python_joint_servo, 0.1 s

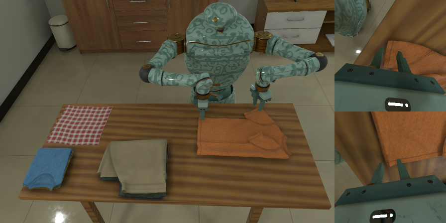R joints 112 30 -87 108 124 -112 25, 537 -99 803, 7 0 -100, 100 -1 7, 36. L joints 113 51 -89 126 -123 111 -24, 469 194 800, 0 0 -100, 89 46 0, 38. Torso joints 118. Base. Camera 1537 -151 1827, -70 -9 -70, -6 100 -7
right.servo_j([1.949, 0.531, -1.523, 1.888, 2.164, -1.956, 0.430])
right.gripper.move(0.036)
left.servo_j([1.977, 0.889, -1.556, 2.201, -2.153, 1.940, -0.412])
left.gripper.move(0.038)
torso.move(0.118)
base.move(0.000, 0.000, 0.000)

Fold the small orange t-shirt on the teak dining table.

right.servo_j([1.944, 0.532, -1.523, 1.889, 2.159, -1.954, 0.430])
left.servo_j([1.975, 0.886, -1.558, 2.203, -2.162, 1.937, -0.405])
